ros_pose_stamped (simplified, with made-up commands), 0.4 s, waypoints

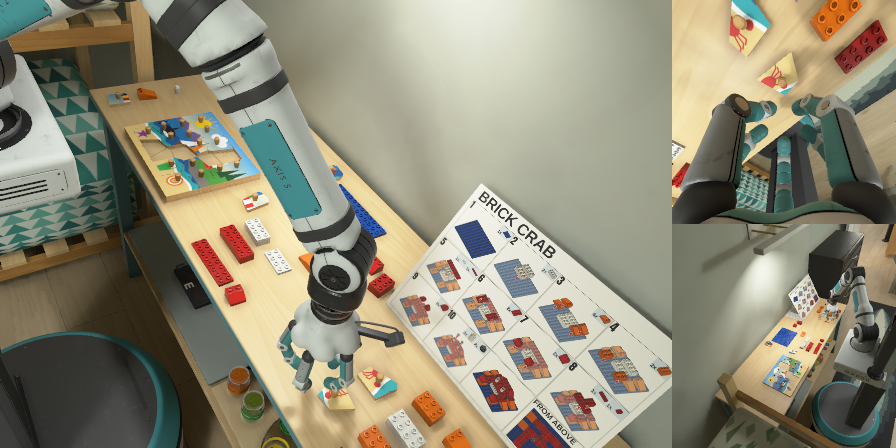R 392 -449 83, 0 0 -100, -99 17 0, 42, tips 0 -28 147, 27 -9 147, 17 24 146, -17 23 147, -28 -9 146. Base. Camera 68 -768 792, 51 55 -67, 81 -56 16
pose: {position: {x: 0.3920, y: -0.4490, z: 0.0829}, orientation: {x: -0.645, y: 0.764, z: -0.001, w: 0.000}}
gripper: {position: 0.0417}
thumb: {thumb_x: 0.0000, thumb_y: -0.0279, thumb_z: 0.1468}
index: {index_x: 0.0275, index_y: -0.0090, index_z: 0.1467}
middle: {middle_x: 0.0173, middle_y: 0.0240, middle_z: 0.1465}
ring: {ring_x: -0.0172, ring_y: 0.0235, ring_z: 0.1467}
little: {little_x: -0.0278, little_y: -0.0093, little_z: 0.1462}
base: {forward: 0.0000, left: 0.0000, turn_left: 0.000}

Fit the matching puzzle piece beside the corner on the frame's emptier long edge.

pose: {position: {x: 0.4213, y: -0.4730, z: 0.0477}, orientation: {x: -0.658, y: 0.753, z: 0.001, w: 0.001}}
gripper: {position: 0.0268}
thumb: {thumb_x: 0.0000, thumb_y: -0.0200, thumb_z: 0.1468}
index: {index_x: 0.0198, index_y: -0.0060, index_z: 0.1468}
middle: {middle_x: 0.0126, middle_y: 0.0176, middle_z: 0.1465}
ring: {ring_x: -0.0125, ring_y: 0.0172, ring_z: 0.1468}
little: {little_x: -0.0216, little_y: -0.0072, little_z: 0.1462}
base: {forward: 0.0000, left: 0.0001, turn_left: 0.000}
